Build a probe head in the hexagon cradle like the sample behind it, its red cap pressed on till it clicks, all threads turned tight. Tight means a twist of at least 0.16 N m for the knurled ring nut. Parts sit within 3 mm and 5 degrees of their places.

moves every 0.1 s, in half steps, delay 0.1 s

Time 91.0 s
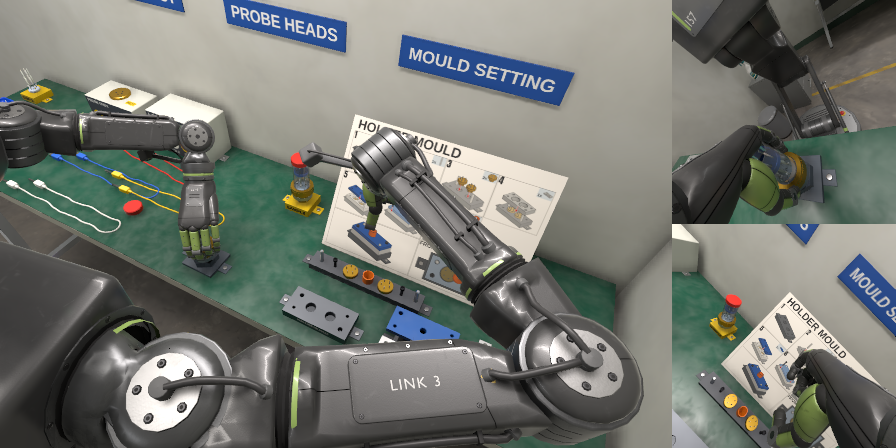C547 R519623377500600500524500597028t516517606i516576608m506544574r490541566l479539559e551580286 L429663392501600500505500600049t515481624i521417625m503418625r487425621l472423610e366597390

L500500500501604502500
L500500500501602502500e566486490
L502500499501600502500t500489498
L500500497501586502500t500495499i500505500m501503500
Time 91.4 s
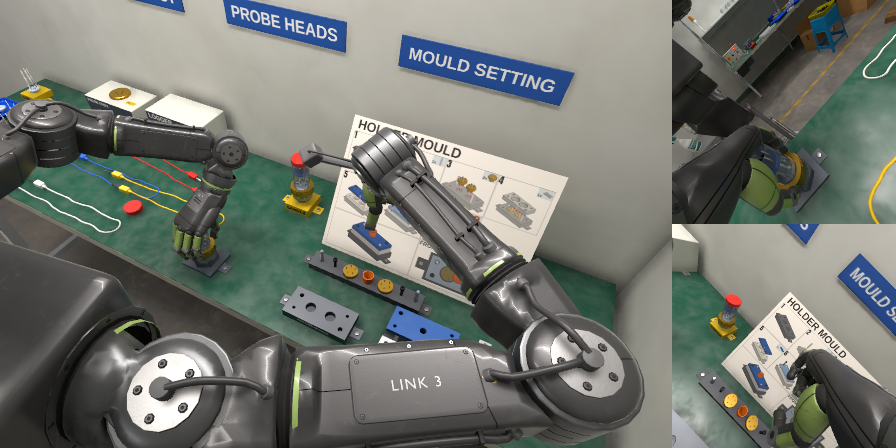C547 R519623377500600500524500597028t516517606i516576608m506544574r490541566l479539559e551580286 L430663392500600500573500569049t515482624i521418625m503418625r487425621l472423610e383595389

L499500498500566500500t501500500i500499500m500499500
L500500500500540500500t500502500i500497500m500497500r500497500l500497500e515488497
L500500500500518500500t500504500i500495500m500495500r500495500l500495500
L499498498500504500500t500504500i500496500m500496500r500495500l500495500
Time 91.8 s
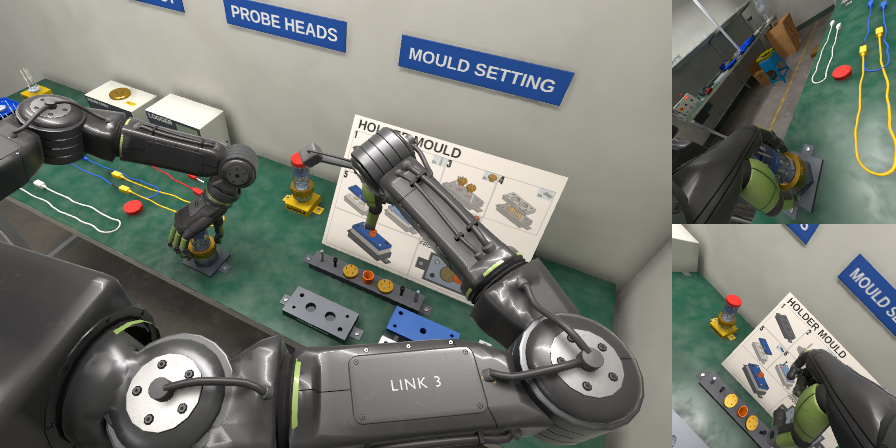C547 R519623377500600500524500597028t516517606i516576608m506544574r490541566l479539559e551580286 L430664392499600500595501533053t515484624i521415625m503416625r487424621l472421610e388592388

Li500499500
Lt500505500i500502500m500502500r500494500l500495500
L496498498
L496498498500494500500l500497500
L496498501500478500500
